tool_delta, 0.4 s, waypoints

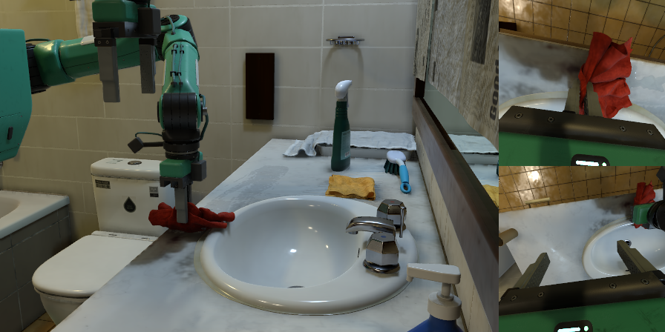R -173 67 720, 0 100 0, 22 0 98, 110. L -132 337 920, 0 100 -1, 26 1 97, 8. Camera 1181, 0 25 97, 100 0 0

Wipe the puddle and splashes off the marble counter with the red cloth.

R501501500500500500500 L506474445500501500496
